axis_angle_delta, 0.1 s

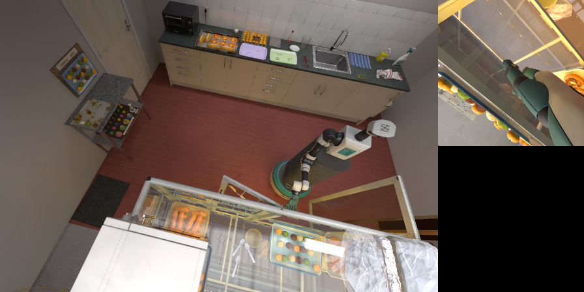R 664 -220 146, 90 25 35, 37 -1 -93, 0, tips 65 96 79, 23 81 105, 5 84 111, -13 78 106, -32 69 91. Base. Camera 1084 -814 1612, -43 -13 -89, -41 91 6

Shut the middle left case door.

position: -0.3 -3.0 4.7; rotation: -0.97 0.06 0.24 14.7; thumb: -0.1 0.0 0.0; index: 0.0 0.0 0.0; middle: 0.0 0.0 0.1; ring: 0.0 0.0 0.0; little: 0.0 0.0 0.0
base: 0.0 0.0 0.0
